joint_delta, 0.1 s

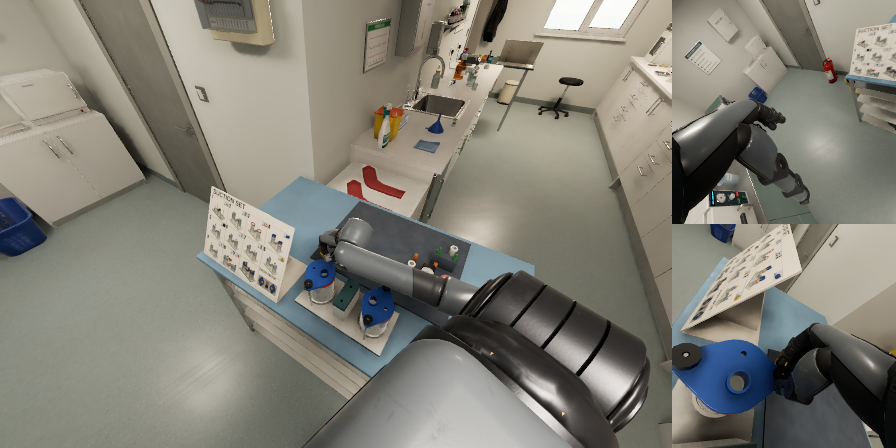R joints -5 43 -18 106 19 -53 33, 523 -344 168, 0 0 -100, 100 -6 0, 18, tips 13 29 122, 25 62 124, 6 66 124, -13 40 62. L joints -24 71 65 127 90 -97 16, 371 482 601, 0 0 -100, -100 0 0, 96, tips 17 13 122, 29 -106 123, 6 -107 125, -18 -107 121. Torso joints 928. Base. Head -38 45. Camera 114 -49 825, 56 -44 -71, -62 -79 0

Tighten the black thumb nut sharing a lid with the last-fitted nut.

R504422511490366418634485t508528489i499489496m500485494r500500497 L500499501501500499501500 B500500500 E500500
